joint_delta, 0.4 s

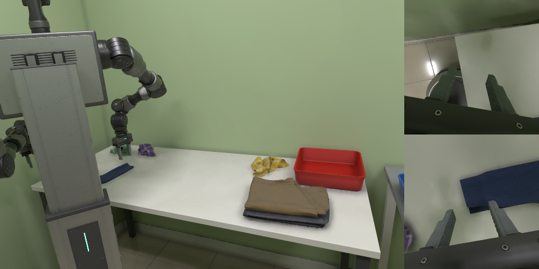R joints 55 37 -96 98 -65 -30 112, 399 -256 77, 0 1 -100, -54 84 1, 56. L joints -1 2 -13 112 -8 -99 42, 426 180 132, 21 -1 -98, 34 -94 8, 50. Torso joints 932. Base. Camera -1159 -72 636, 88 -38 -30, -42 -91 -8

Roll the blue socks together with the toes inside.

R469501498455553511438490 L500501499500500500502500 B500500500
